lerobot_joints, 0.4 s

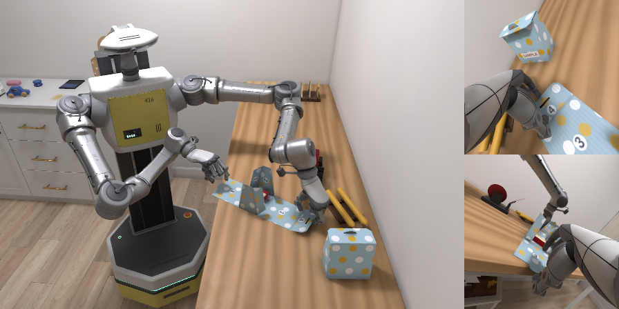R joints 66 6 -94 126 -8 -103 94, 404 208 850, 43 25 -87, 75 43 50, 38, tips 13 13 128, 16 88 129, 7 47 80, -11 43 71. L joints 69 70 -73 97 68 -67 62, 710 390 845, -20 -5 -98, -95 -25 20, 27, tips 15 -21 122, 17 -81 123, 7 -47 80, -11 -43 71. Torso joints 594. Base. Camera 1357 -180 1643, -76 35 -55, 43 90 -1
{"right_j1.pos": 66.2, "right_j2.pos": 5.9, "right_j3.pos": -93.8, "right_j4.pos": 125.8, "right_j5.pos": -7.9, "right_j6.pos": -103.5, "right_j7.pos": 93.5, "right_grip.pos": 37, "right_thumb_x.pos": 13.0, "right_thumb_y.pos": 13.1, "right_thumb_z.pos": 127.8, "right_index_x.pos": 15.8, "right_index_y.pos": 87.9, "right_index_z.pos": 128.7, "right_middle_x.pos": 6.7, "right_middle_y.pos": 47.1, "right_middle_z.pos": 80.1, "right_ring_x.pos": -10.9, "right_ring_y.pos": 43.5, "right_ring_z.pos": 71.2, "left_j1.pos": 69.1, "left_j2.pos": 70.3, "left_j3.pos": -73.0, "left_j4.pos": 97.2, "left_j5.pos": 67.8, "left_j6.pos": -66.9, "left_j7.pos": 62.5, "left_grip.pos": 26, "left_thumb_x.pos": 14.8, "left_thumb_y.pos": -20.6, "left_thumb_z.pos": 122.1, "left_index_x.pos": 16.7, "left_index_y.pos": -81.2, "left_index_z.pos": 123.4, "left_middle_x.pos": 6.8, "left_middle_y.pos": -47.2, "left_middle_z.pos": 80.3, "left_ring_x.pos": -10.7, "left_ring_y.pos": -43.4, "left_ring_z.pos": 71.2, "t1.pos": 593.7, "forward.pos": 0.0, "left.pos": 0.0, "turn_left.pos": 0.0}

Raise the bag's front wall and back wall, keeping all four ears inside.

{"right_j1.pos": 66.0, "right_j2.pos": 6.3, "right_j3.pos": -95.4, "right_j4.pos": 124.0, "right_j5.pos": -8.7, "right_j6.pos": -101.6, "right_j7.pos": 95.0, "right_grip.pos": 36, "right_thumb_x.pos": 12.8, "right_thumb_y.pos": 13.2, "right_thumb_z.pos": 127.7, "right_index_x.pos": 15.8, "right_index_y.pos": 87.9, "right_index_z.pos": 128.6, "right_middle_x.pos": 6.7, "right_middle_y.pos": 47.1, "right_middle_z.pos": 79.9, "right_ring_x.pos": -10.9, "right_ring_y.pos": 43.5, "right_ring_z.pos": 71.3, "left_j1.pos": 70.6, "left_j2.pos": 71.1, "left_j3.pos": -74.8, "left_j4.pos": 98.2, "left_j5.pos": 68.5, "left_j6.pos": -66.5, "left_j7.pos": 63.3, "left_grip.pos": 26, "left_thumb_x.pos": 14.8, "left_thumb_y.pos": -19.9, "left_thumb_z.pos": 122.4, "left_index_x.pos": 16.1, "left_index_y.pos": -81.2, "left_index_z.pos": 123.3, "left_middle_x.pos": 6.8, "left_middle_y.pos": -47.2, "left_middle_z.pos": 79.5, "left_ring_x.pos": -10.7, "left_ring_y.pos": -43.4, "left_ring_z.pos": 71.9, "t1.pos": 589.3, "forward.pos": 0.0, "left.pos": 0.0, "turn_left.pos": 0.0}
